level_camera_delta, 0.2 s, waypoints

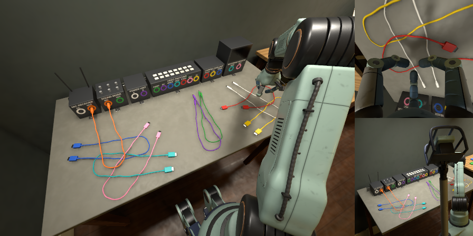R 446 511 566, 20 97 11, -96 17 24, 23, tips 0 -19 133, 17 10 133, -17 10 133. Base. Camera 589, 0 79 61, 100 0 0

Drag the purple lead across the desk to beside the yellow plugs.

R462495458498529505501t500500500i500500500m500500500 B500500500
